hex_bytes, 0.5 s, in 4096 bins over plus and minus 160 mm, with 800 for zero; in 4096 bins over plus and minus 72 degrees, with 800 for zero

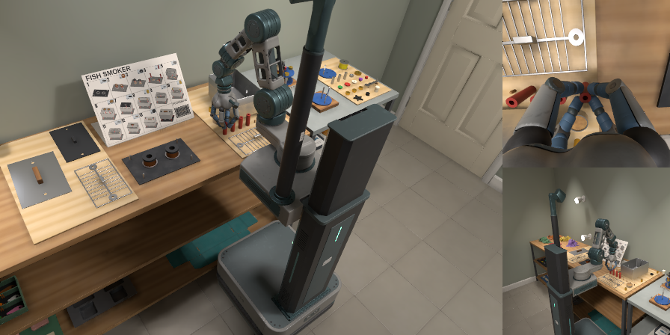R -27 998 1340, 7 99 -10, -98 9 20, 19, tips 0 -19 158, 16 0 158, 0 19 158, -20 0 158. Base. Camera 1063, 6 68 73, 100 -9 0

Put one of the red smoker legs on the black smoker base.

8357F36C5800800800FFF8008B37A57098007568006E576791880076A800800800
